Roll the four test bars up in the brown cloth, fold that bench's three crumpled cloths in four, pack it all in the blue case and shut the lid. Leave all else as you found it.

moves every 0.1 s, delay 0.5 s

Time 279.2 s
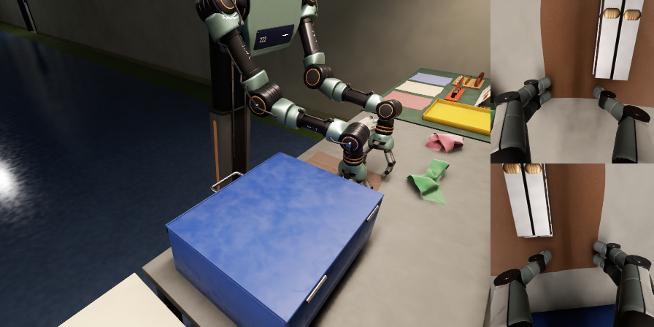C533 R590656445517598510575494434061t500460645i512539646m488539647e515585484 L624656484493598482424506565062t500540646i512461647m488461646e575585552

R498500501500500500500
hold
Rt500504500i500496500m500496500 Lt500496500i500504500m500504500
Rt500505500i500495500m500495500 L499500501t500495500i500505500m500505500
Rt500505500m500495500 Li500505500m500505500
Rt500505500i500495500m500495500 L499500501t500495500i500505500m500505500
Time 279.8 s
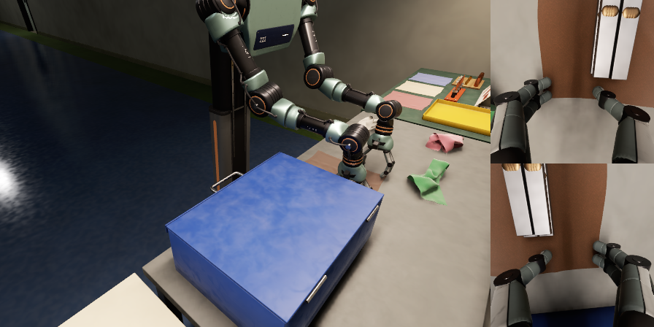C533 R590656445517598510575494434061t500461646i512539646m488539647e515585484 L624656484492598482424506565062t500540645i512461647m488461646e575585552

Rt500505500i500495500m500495500 Lt500495500i500505500m500505500
Rt500505500i500495500m500495500 Lt500495500i500505500m500505500
Rt500505500i500495500m500495500 Lt500495500i500505500m500505500
Rt500505500i500495500m500495500 Lt500495500i500506500m500505500
Rt500506500i500495500m500495500 Lt500495500i500506500m500505500
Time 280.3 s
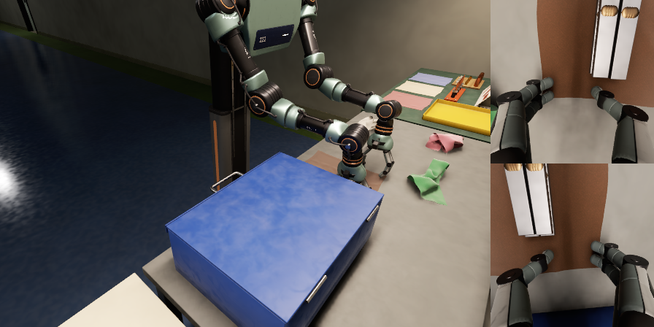C533 R589656445517598510575494434053t500464646i512535646m488534647e515585484 L624656484492598482424506565054t500536646i512465647m488465647e575585552

Rt500506500i500495500m500495500 Lt500495500i500506500m500505500
Rt500506500i500495500m500495500 Lt500495500i500506500m500505500
Rt500506500i500495500m500495500 Lt500495500i500506500m500505500
Rt500506500i500495500m500495500 Lt500495500i500506500m500505500
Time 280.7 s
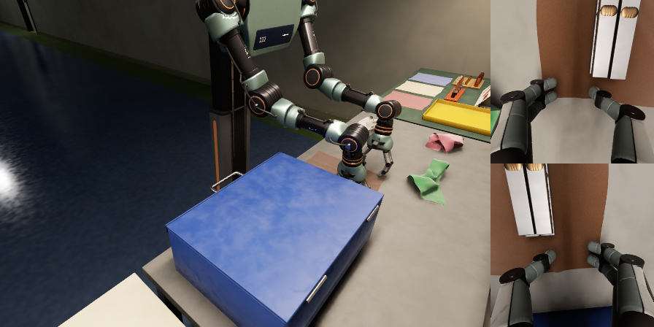C533 R589656445517598510575494434044t500468646i512529646m488529647e515585484 L623656484492598482424506565044t500532646i512471647m488471647e575585552

Rt500506500i500495500m500495500 Lt500495500i500506500m500505500
Rt500506500i500495500m500495500 Lt500495500i500506500m500505500
Rt500506500i500495500m500495500 Lt500495500i500506500m500505500
Rt500506500i500495500m500495500 Lt500495500i500506500m500505500
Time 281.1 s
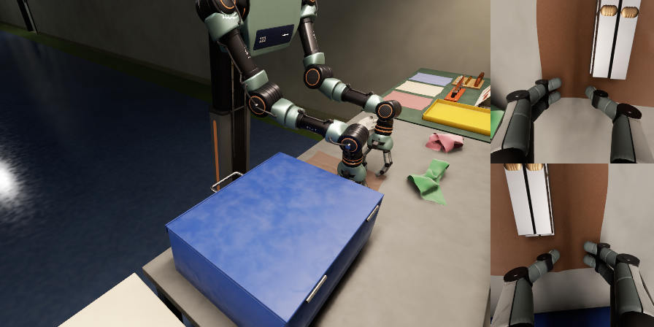C533 R589656445517598510575494434032t500474646i512523646m488523647e515585484 L624656484492598482424506565033t500527646i512478647m488476647e575585552

Rt500506500i500495500m500495500 Lt500495500i500506500m500505500
Rt500505500i500495500m500495500 Lt500495500i500506500m500505500
Rt500505500i500495500m500495500 Lt500495500i500506500m500505500
Rt500506500i500495500m500495500 Lt500495500i500506500m500505500
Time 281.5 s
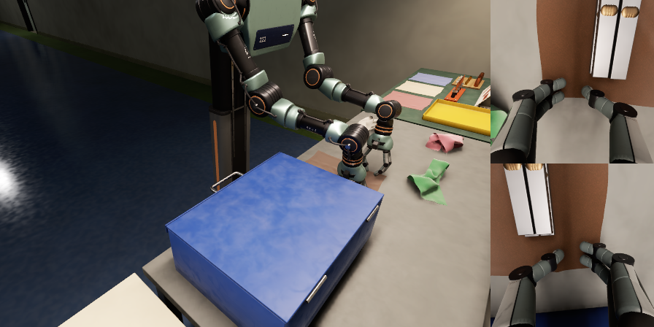C533 R589656445517598510575494434020t500481646i512518646m488517647e515586484 L624656484492598482424506565021t500521646i512485647m488482647e575585552

Rt500505500i500495500m500495500 Lt500495500i500506500m500505500
Rt500506500i500495500m500495500 Lt500495500i500506499m500505500
Rt500506500i500495500m500495500 Lt500495500m500505500
Rt500506500i500495500m500495500 Lt500495500m500505500
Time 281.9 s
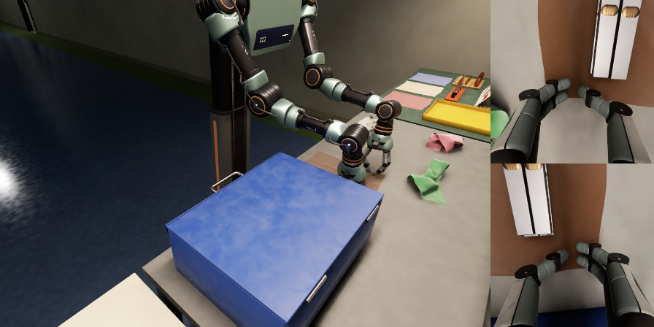C533 R589656445517598510575494434008t500487646i512512647m488512647e515586484 L624657484492598482424506565009t500516646i512491647m488487647e575585552

Ri500495500m500495500 Lt500495500i500502500m500505500
Ri500494499m500494499 Lt500494500m500505500
Rt500505497i500496498m500496498 Li500501499m500502500
Rt500509496i500493497m500493497 L499500501t500495498i500505498m500504499
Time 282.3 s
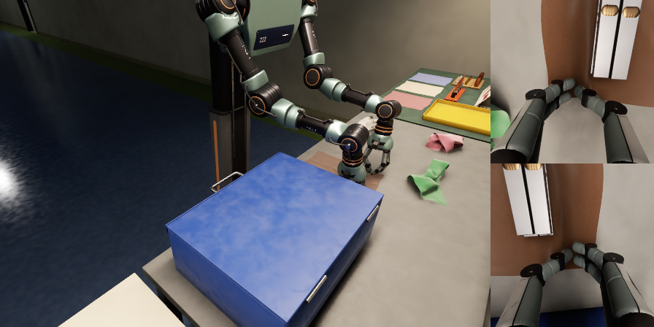C533 R589656445517598510575494434000t500494646i512507647m488507647e515586485 L624656484492598482424506565000t500510646i512498647m488492647e575585553

Rt500510495 Lt500491495i500508496m500507497
Ri500493497
Lt500492496
Li500507497
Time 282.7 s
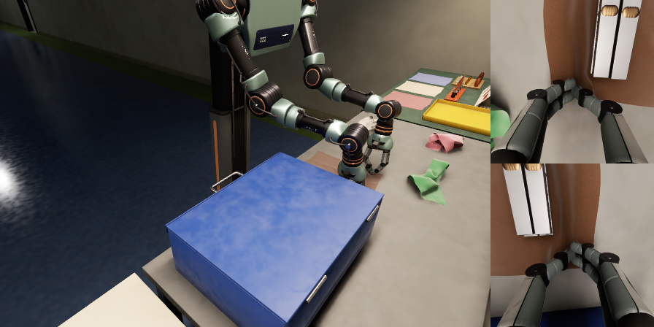C533 R589656444517598510575493434000t500496647i512504648m488505647e515586485 L624656484492598482424506565000t500506647i512497648m488496647e575585552

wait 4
R498500502
L499500502
hold
hold
L499500501
hold
hold
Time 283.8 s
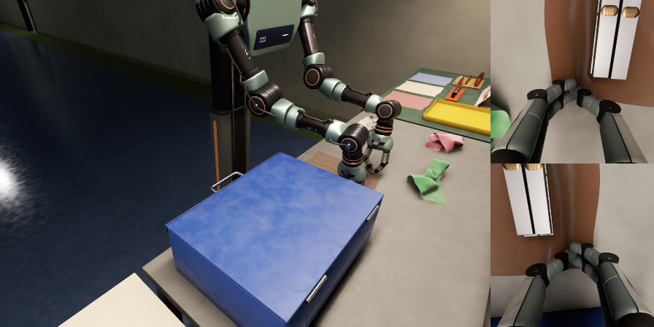C533 R589656445517598510575494434000t500497646i512504647m488504647e515586485 L624656484492598482424506565000t500505646i512498647m488497647e575585553

hold
hold
R498500502 L498500501
hold
hold
L499500501
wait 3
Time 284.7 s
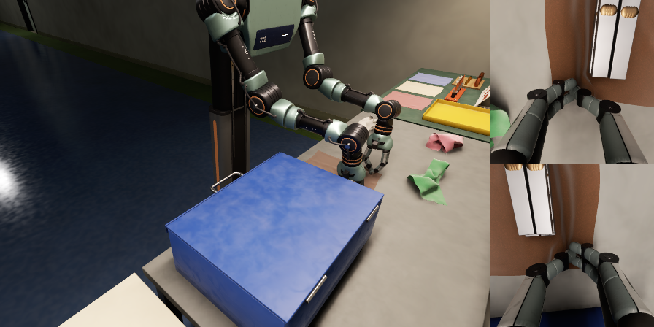C533 R589656445517598510575494434000t500497646i512504647m488504647e515586485 L623656484492598482424506565000t500505646i512498647m488497647e574586553

hold
L498500502
hold
R498500501
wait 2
R499498501501500499500t500510495i500492496m500492497 L499498500499500501500t500491495i500509496m500507497
R499496501502500498500t500516491i500487493m500487494 L500496500498500502500t500484491i500514493m500512494
R500494500502500498500t500522487i500482491m500483491 L500494501497501502500t500479487i500518490m500517491
